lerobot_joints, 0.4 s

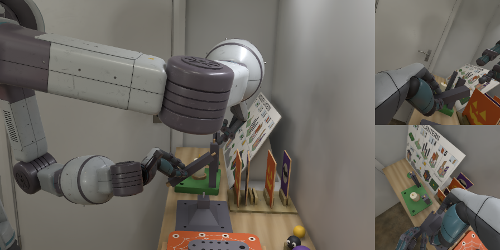R joints 87 21 -83 89 86 -81 57, 616 119 1069, -61 9 -79, 77 28 -57, 38, tips 21 17 153, 21 98 155, 9 54 93. L joints 11 11 -45 114 -72 -107 134, 519 137 945, 82 30 -48, 19 -94 -27, 16, tips 23 -40 152, 29 -73 153, 5 -80 155. Torso joints 562. Base. Camera 335 -972 1414, 17 95 -27, 98 -17 2
{"right_j1.pos": 87.2, "right_j2.pos": 20.5, "right_j3.pos": -82.7, "right_j4.pos": 88.7, "right_j5.pos": 85.9, "right_j6.pos": -81.0, "right_j7.pos": 57.0, "right_grip.pos": 32, "right_thumb_x.pos": 21.1, "right_thumb_y.pos": 17.4, "right_thumb_z.pos": 153.5, "right_index_x.pos": 21.2, "right_index_y.pos": 97.8, "right_index_z.pos": 154.8, "right_middle_x.pos": 8.9, "right_middle_y.pos": 54.2, "right_middle_z.pos": 92.9, "left_j1.pos": 10.8, "left_j2.pos": 11.1, "left_j3.pos": -44.6, "left_j4.pos": 114.2, "left_j5.pos": -71.8, "left_j6.pos": -107.2, "left_j7.pos": 134.0, "left_grip.pos": 13, "left_thumb_x.pos": 22.6, "left_thumb_y.pos": -40.2, "left_thumb_z.pos": 152.2, "left_index_x.pos": 29.3, "left_index_y.pos": -73.0, "left_index_z.pos": 153.3, "left_middle_x.pos": 5.3, "left_middle_y.pos": -79.6, "left_middle_z.pos": 154.9, "t1.pos": 561.5, "forward.pos": 0.0, "left.pos": 0.0, "turn_left.pos": 0.0}

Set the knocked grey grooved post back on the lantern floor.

{"right_j1.pos": 87.0, "right_j2.pos": 20.4, "right_j3.pos": -82.8, "right_j4.pos": 88.4, "right_j5.pos": 85.9, "right_j6.pos": -80.9, "right_j7.pos": 56.8, "right_grip.pos": 32, "right_thumb_x.pos": 20.9, "right_thumb_y.pos": 18.0, "right_thumb_z.pos": 153.0, "right_index_x.pos": 21.2, "right_index_y.pos": 98.0, "right_index_z.pos": 154.8, "right_middle_x.pos": 8.9, "right_middle_y.pos": 54.2, "right_middle_z.pos": 93.0, "left_j1.pos": 9.0, "left_j2.pos": 8.8, "left_j3.pos": -45.3, "left_j4.pos": 111.0, "left_j5.pos": -83.1, "left_j6.pos": -105.8, "left_j7.pos": 141.3, "left_grip.pos": 1, "left_thumb_x.pos": 21.7, "left_thumb_y.pos": -59.3, "left_thumb_z.pos": 146.2, "left_index_x.pos": 29.1, "left_index_y.pos": -63.1, "left_index_z.pos": 149.7, "left_middle_x.pos": 6.3, "left_middle_y.pos": -66.7, "left_middle_z.pos": 149.9, "t1.pos": 562.0, "forward.pos": 0.0, "left.pos": -0.1, "turn_left.pos": 0.0}
